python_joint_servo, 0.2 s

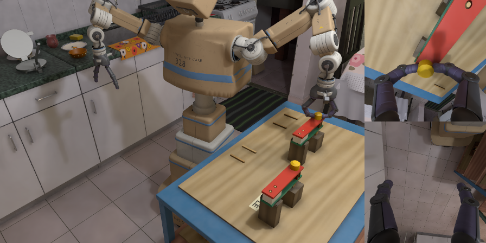R joints 136 40 -117 107 -84 32 61, 371 -311 1017, 0 0 -100, 0 100 0, 126, tips 0 -74 146, 0 74 147. L joints 40 139 -60 121 -61 26 -158, 86 592 955, 0 0 -100, 39 -92 0, 22, tips 0 20 130, 0 -18 130. Torso joints 445. Base. Camera 1193 785 1630, -66 -52 -55, -59 81 -6
right.servo_j([2.381, 0.699, -2.048, 1.868, -1.464, 0.561, 1.059])
right.gripper.move(0.126)
right.move_thumb(0.000, -0.074, 0.146)
right.move_index(0.000, 0.074, 0.147)
left.servo_j([0.702, 2.434, -1.055, 2.117, -1.071, 0.450, -2.759])
left.gripper.move(0.022)
left.move_thumb(0.000, 0.020, 0.130)
left.move_index(0.000, -0.018, 0.130)
torso.move(0.445)
base.move(0.000, 0.000, 0.000)

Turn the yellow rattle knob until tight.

left.servo_j([0.709, 2.432, -1.050, 2.113, -1.087, 0.454, -2.598])
left.gripper.move(0.007)
left.move_thumb(0.000, 0.006, 0.122)
left.move_index(0.000, 0.005, 0.116)
